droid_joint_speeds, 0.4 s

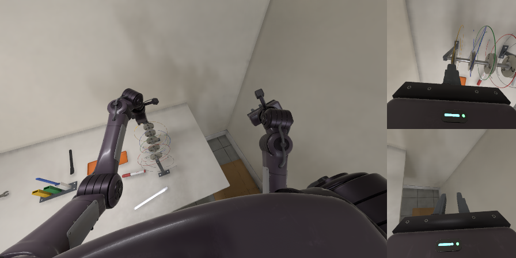R joints -12 -2 23 133 2 -67 -38, 477 -411 394, 73 -35 -59, 2 -85 53, 26. L joints 39 -2 -11 60 -31 -87 -44, 659 117 253, 21 3 -98, -97 -10 -21, 0. Torso joints 945. Base. Camera 127 -20 846, 57 -15 -81, -26 -97 0

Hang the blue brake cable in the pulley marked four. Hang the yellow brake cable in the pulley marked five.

[0.00, 0.00, 0.00, 0.00, 0.00, 0.00, 0.00, 0.76, 0.01, 0.01, -0.05, -0.07, 0.04, 0.06, 0.03, 1.00, 0.000, 0.000, 0.000, 0.000]
